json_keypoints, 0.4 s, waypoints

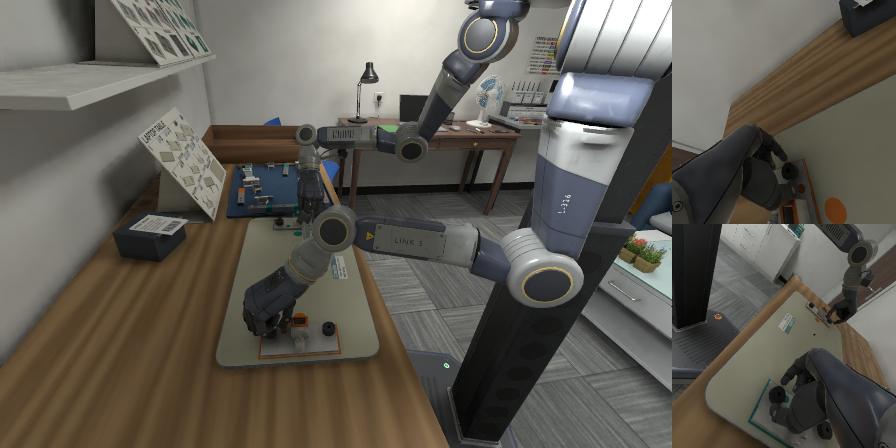R 450 -204 842, 0 -1 -100, -24 97 -1, 18, tips 15 24 124, 15 70 125, 6 44 74, -10 40 66, -21 39 60. L 472 218 842, 0 -1 -100, -92 -40 1, 17, tips 15 -24 124, 15 -70 125, 6 -43 74, -10 -40 66, -22 -39 60. Base. Camera 339 600 1298, 5 -86 -51, -99 -9 5
{"right": {"points": [450.2, -203.6, 962.1, 455.0, -222.5, 842.3, 445.9, -186.1, 842.0], "thumb": [15.2, 24.3, 124.3], "index": [15.2, 70.1, 125.0], "middle": [6.1, 43.7, 73.7], "ring": [-10.1, 40.3, 66.2], "little": [-21.4, 39.5, 59.8]}, "left": {"points": [472.5, 219.9, 962.3, 455.3, 210.9, 842.4, 489.5, 226.0, 842.2], "thumb": [14.9, -24.3, 124.0], "index": [14.9, -70.2, 125.4], "middle": [6.3, -43.1, 73.9], "ring": [-10.0, -40.4, 65.8], "little": [-21.6, -39.1, 59.6]}, "base": [0.0, 0.0, 0.000]}

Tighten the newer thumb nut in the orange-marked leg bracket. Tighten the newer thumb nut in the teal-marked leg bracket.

{"right": {"points": [450.4, -204.3, 954.6, 458.9, -218.3, 834.7, 442.4, -191.4, 834.5], "thumb": [15.2, 28.3, 124.3], "index": [15.2, 66.6, 125.0], "middle": [6.0, 43.9, 74.0], "ring": [-10.1, 40.3, 65.8], "little": [-21.1, 39.4, 59.5]}, "left": {"points": [472.6, 219.3, 954.6, 462.3, 208.1, 834.6, 483.9, 230.4, 834.7], "thumb": [14.9, -27.8, 124.4], "index": [14.9, -64.2, 125.5], "middle": [6.3, -43.2, 74.2], "ring": [-10.0, -40.4, 65.9], "little": [-21.2, -38.9, 59.7]}, "base": [-0.1, 0.6, 0.000]}
